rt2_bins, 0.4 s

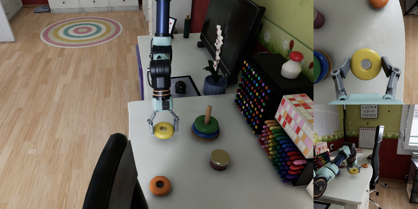R 505 -67 50, 44 1 -90, 3 -100 1, 80. Camera 1149 -179 705, -77 10 -63, 13 99 0

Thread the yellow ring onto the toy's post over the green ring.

0 124 174 188 129 128 142 90
